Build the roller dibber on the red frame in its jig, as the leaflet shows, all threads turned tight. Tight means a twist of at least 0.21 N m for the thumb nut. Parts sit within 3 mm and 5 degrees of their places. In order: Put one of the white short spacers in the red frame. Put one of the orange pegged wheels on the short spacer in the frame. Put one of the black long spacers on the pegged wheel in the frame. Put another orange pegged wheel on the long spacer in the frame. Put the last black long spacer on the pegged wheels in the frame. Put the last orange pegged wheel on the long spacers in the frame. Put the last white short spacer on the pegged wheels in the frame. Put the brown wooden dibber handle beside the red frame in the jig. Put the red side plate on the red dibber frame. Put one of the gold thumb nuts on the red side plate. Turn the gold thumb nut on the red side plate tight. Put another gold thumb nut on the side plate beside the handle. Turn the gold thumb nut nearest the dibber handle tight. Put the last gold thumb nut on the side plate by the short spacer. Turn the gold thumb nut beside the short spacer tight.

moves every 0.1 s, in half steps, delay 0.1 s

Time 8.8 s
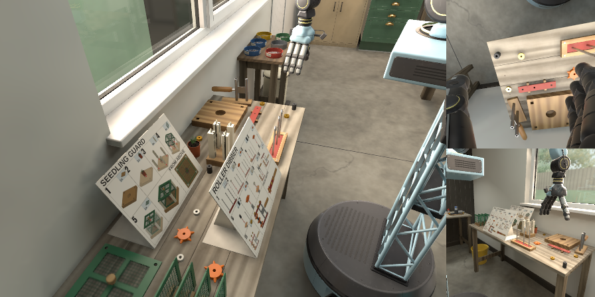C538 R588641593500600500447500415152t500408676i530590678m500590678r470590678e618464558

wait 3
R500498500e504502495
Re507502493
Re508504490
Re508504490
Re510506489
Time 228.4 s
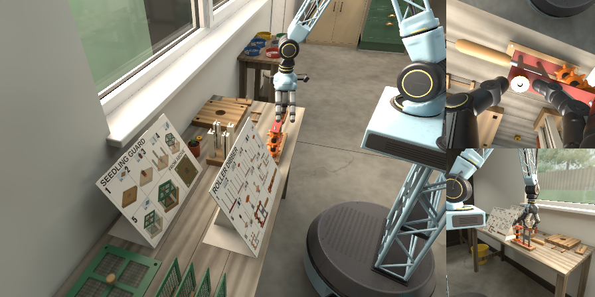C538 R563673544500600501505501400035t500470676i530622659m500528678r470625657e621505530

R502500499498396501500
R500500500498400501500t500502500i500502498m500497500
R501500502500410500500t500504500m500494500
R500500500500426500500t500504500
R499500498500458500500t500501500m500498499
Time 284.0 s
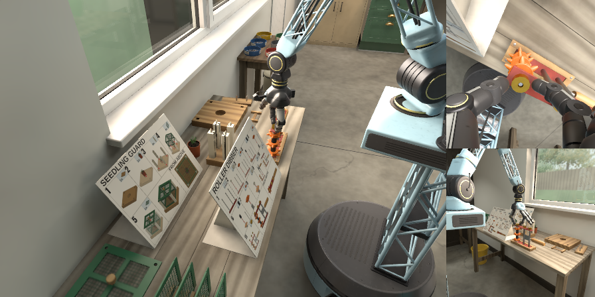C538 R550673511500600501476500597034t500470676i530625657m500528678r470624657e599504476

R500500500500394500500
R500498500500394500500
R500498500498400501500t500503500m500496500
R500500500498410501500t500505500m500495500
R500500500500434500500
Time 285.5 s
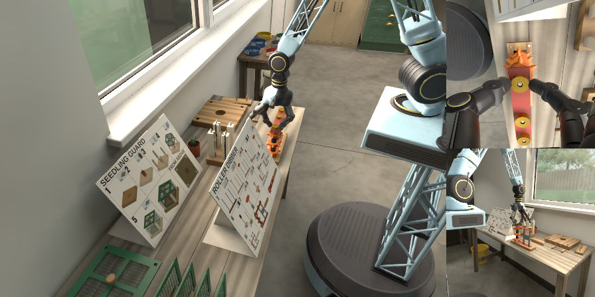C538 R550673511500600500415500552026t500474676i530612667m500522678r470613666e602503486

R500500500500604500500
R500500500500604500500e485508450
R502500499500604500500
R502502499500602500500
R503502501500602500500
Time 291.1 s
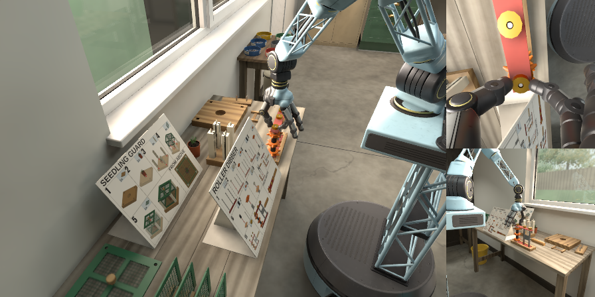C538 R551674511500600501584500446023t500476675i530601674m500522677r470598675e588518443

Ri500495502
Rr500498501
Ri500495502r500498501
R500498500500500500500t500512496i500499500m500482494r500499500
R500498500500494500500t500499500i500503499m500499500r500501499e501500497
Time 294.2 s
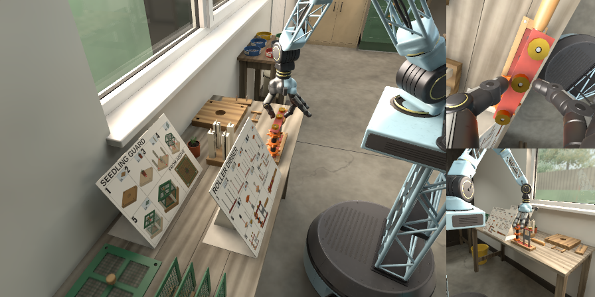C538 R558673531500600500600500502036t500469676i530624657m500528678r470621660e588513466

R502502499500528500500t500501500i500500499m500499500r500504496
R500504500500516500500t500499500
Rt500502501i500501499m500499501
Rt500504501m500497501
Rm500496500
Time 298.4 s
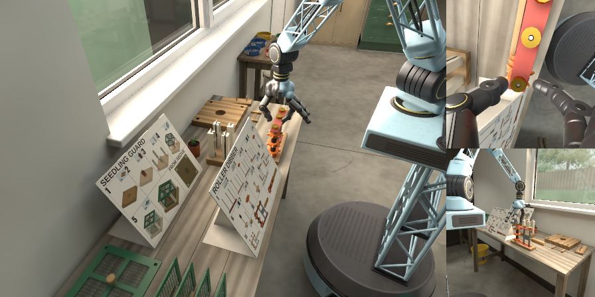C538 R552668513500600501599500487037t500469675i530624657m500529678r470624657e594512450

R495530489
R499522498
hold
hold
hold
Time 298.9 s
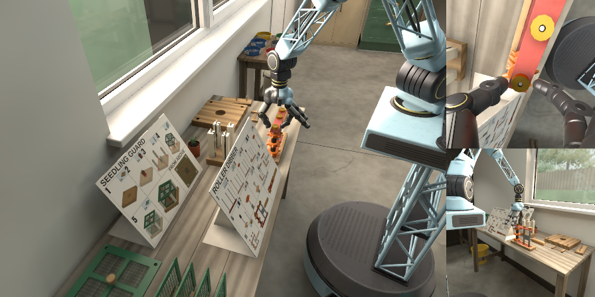C538 R551673511500600501600500493037t500469675i530625657m500529678r470625657e591514450

R501500502500488500500t500501500m500499500
R501500502500476500500t500502500i500499501m500496499r500499501
R500500500500474500500t500501500i500500499m500499500r500499500
R500500500500476500500t500503499i500499501m500496499
R500502500500484500500t500499501i500501499m500501501r500502498
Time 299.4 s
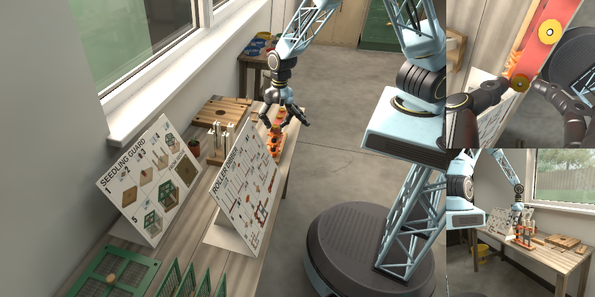C538 R551673511500600500600500506033t500470675i530624658m500527677r470624658e592513452

R501504502t500500501m500500501r500504497
Rt500503501m500497501
Rt500505500m500495500
Rt500506500m500495500
Rt500501500m500499500
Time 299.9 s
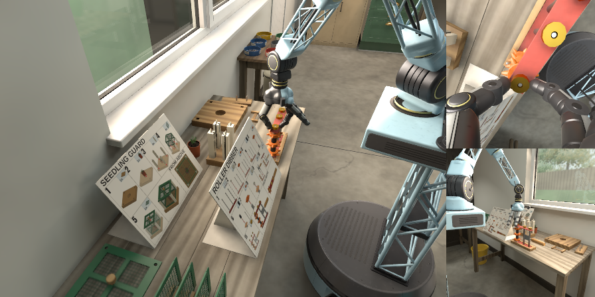C538 R551673511500600500599500513027t500473676i530625657m500523678r470624657e592512453

Rt500510496i500496503m500485494r500497502
Rt500520492i500493506m500470487r500493506
Rt500524490i500492506m500465483r500493506
R500498500500504500500i500492506r500492506
R500498500500522500500t500524490i500492506m500465483r500492506
R500498500500540500500i500492505m500466484r500492506
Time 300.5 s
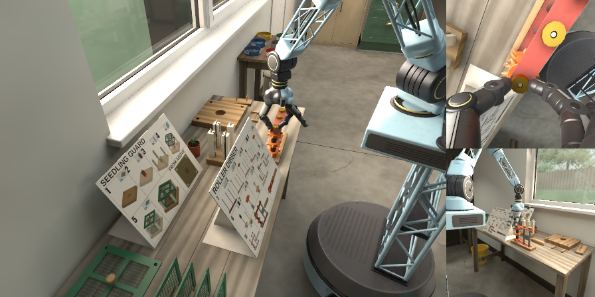C538 R551674511500600500599500512022t500475675i530616663m500521677r470617664e592512453

R500498500500550500500i500492505r500492505
R500498500500548500500t500523490i500492505r500492505
R500498500500532500500i500492505m500466484r500493504
Ri500492504r500493504
Rt500523491i500492504r500494503
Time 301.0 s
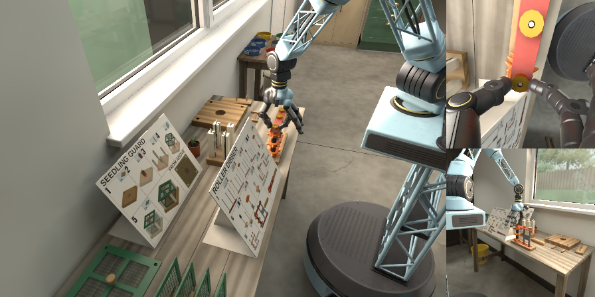C538 R551673510501600500597499476023t500475675i530603672m500521677r470604672e590515448

Ri500493503r500495502
Rt500517493i500497502m500474489r500498501
R502498503501496502500t500506498i500502499m500491497r500502499
R502498503501490502500t500499500i500504498m500500501r500503499
Rm500501500
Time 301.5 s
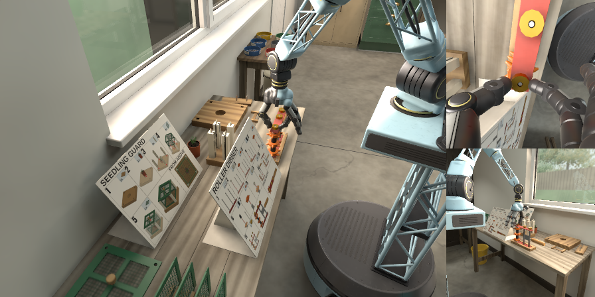C538 R551673510500600501598500478025t500474676i530597675m500522678r470599674e590515448

hold
Rt500500499m500500499
Rt500497500m500502500
Rt500495500i500509495m500505500r500508495
R500500500t500495500i500514492r500514491
Rt500498500i500515490r500515490
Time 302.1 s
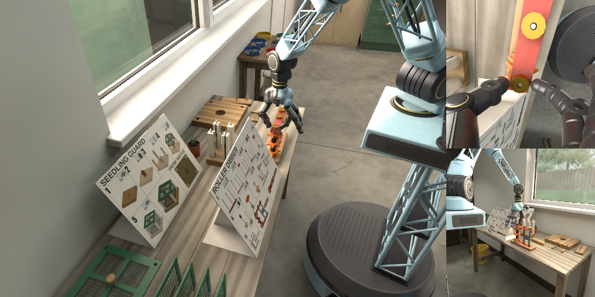C538 R551673511500600501598500480032t500471676i530602673m500526678r470603673e591514449

R500502500i500513491r500514490
Ri500510493r500510492
Ri500507495r500506494
Ri500505496r500503497
Rr500505496
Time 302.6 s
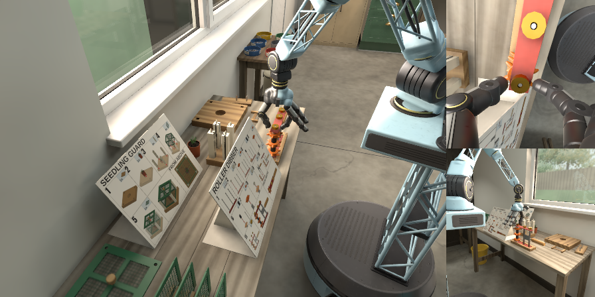C538 R551674511500600501598500480037t500468676i530622659m500529678r470620661e590515449

Rr500503497
R500498500r500503497
R500482500t500496500m500504500
R500460500t500493500m500508500
R511436495t500490500m500510500
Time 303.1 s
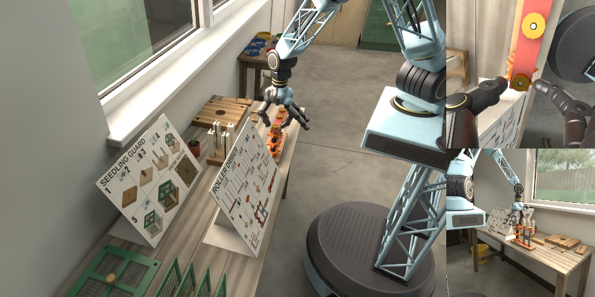C538 R551671511500600501598500480041t500467676i530625657m500531678r470624657e591514448

R528416492t500492500m500508500e580452480
R542414485e592448481
R547428484e590454488
R545440485e585460495
R545444485e582464498
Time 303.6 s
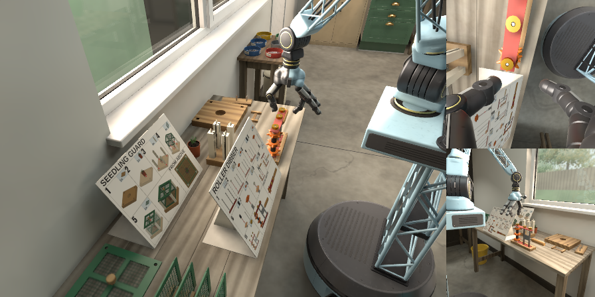C538 R559651508499600501598501480059t500458676i530625657m500540678r470624657e612502445

R542448485e580466503
R533460488e570472517
R516480495
hold
hold
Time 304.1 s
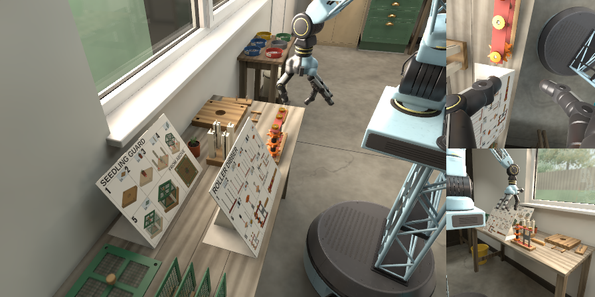C538 R567641505499600501598501480059t500458676i530625657m500540678r470624657e631493448

R500500500499500498500
hold
hold
hold
hold
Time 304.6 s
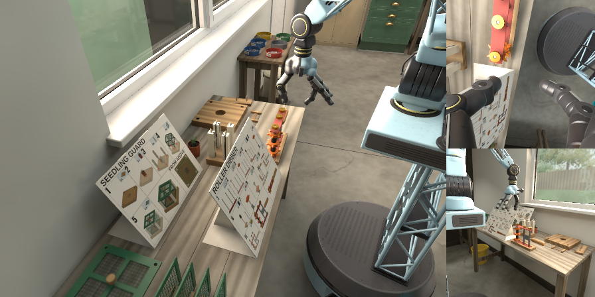C538 R567641505500600500598500480059t500458676i530625657m500540678r470624657e631494448

hold
hold
hold
hold
hold
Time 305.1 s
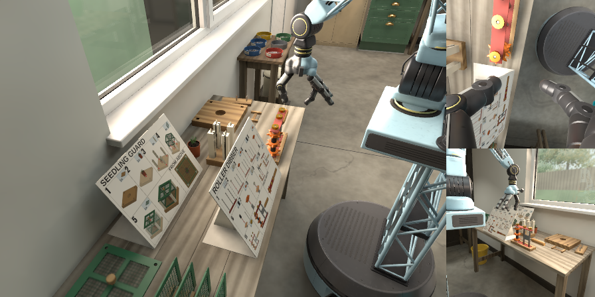C538 R567641505500600500598500480059t500458676i530625657m500540678r470624657e631494448

hold
hold
hold
hold
hold
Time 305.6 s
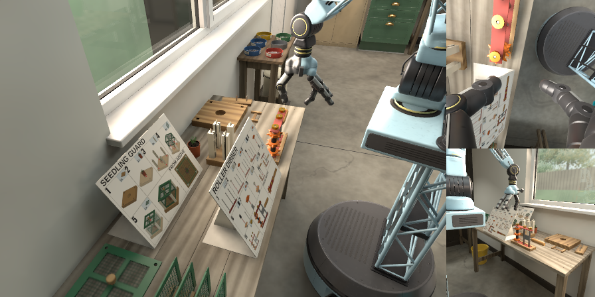C538 R567641505500600500598500480059t500458676i530625657m500540678r470624657e631494448

done
